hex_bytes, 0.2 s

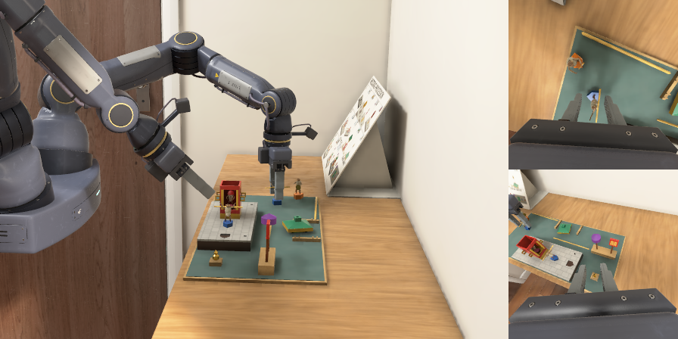R -90 385 1302, 66 71 26, 36 0 -93, 26. L 60 511 1707, 0 100 0, 20 0 -98, 42. Base. Camera 550, 0 26 97, 100 -1 0

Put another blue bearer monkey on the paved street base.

800800800800800800C3780880186B8008008009E0800800800
